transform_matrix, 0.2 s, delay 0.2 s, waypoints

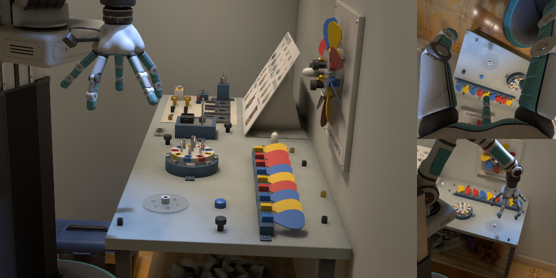R 449 -240 273, 0 0 -100, 8 100 0, 155, tips 0 -86 147, 112 -37 130, 50 69 147, -50 69 147, -112 -37 130. Camera 1183 -1358 614, -40 86 -31, 90 43 3
matrix: -0.997 0.075 -0.002 0.449 0.075 0.997 0.000 -0.240 0.002 0.000 -1.000 0.273; gripper: 0.155; thumb: 0.000 -0.086 0.147; index: 0.112 -0.037 0.130; middle: 0.050 0.069 0.147; ring: -0.050 0.069 0.147; little: -0.112 -0.037 0.130

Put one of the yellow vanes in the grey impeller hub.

matrix: -0.741 0.672 -0.005 0.490 0.672 0.741 0.001 -0.221 0.005 -0.002 -1.000 0.262; gripper: 0.126; thumb: 0.000 -0.073 0.147; index: 0.112 -0.037 0.129; middle: 0.040 0.056 0.147; ring: -0.040 0.056 0.147; little: -0.112 -0.037 0.129
